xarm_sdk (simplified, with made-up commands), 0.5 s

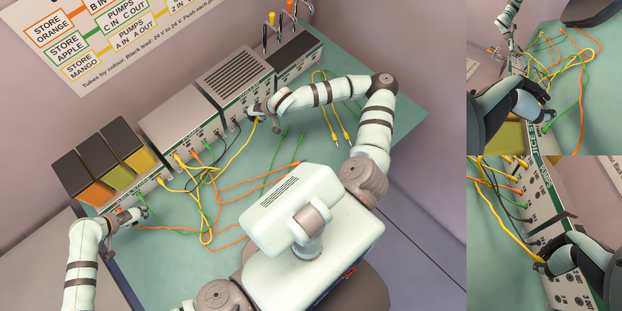R 484 -220 119, 6 -10 -99, 87 49 1, 10, tips 13 28 104, 18 49 105, 4 51 105. L 453 302 148, 12 -1 -99, 0 100 -1, 20, tips 12 -23 105, 18 -55 105, 3 -56 105. Base. Camera 47 120 1104, 36 -17 -92, -64 -76 -10
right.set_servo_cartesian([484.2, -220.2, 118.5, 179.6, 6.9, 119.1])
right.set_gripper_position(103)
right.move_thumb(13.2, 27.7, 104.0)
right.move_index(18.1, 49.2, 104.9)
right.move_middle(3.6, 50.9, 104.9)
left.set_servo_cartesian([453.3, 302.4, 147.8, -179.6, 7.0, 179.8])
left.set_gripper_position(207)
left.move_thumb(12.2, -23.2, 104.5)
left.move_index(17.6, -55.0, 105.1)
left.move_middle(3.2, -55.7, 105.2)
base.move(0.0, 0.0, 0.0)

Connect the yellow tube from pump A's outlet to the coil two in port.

right.set_servo_cartesian([492.0, -246.6, 115.1, 179.6, 7.5, 139.9])
right.set_gripper_position(0)
right.move_thumb(14.1, 45.4, 97.1)
right.move_index(17.1, 37.4, 100.0)
right.move_middle(3.8, 45.4, 102.9)
left.set_servo_cartesian([453.4, 302.5, 147.8, -179.6, 7.0, 179.8])
left.move_thumb(12.3, -23.3, 104.5)
left.move_index(17.7, -54.9, 105.1)
left.move_middle(3.4, -55.9, 105.2)
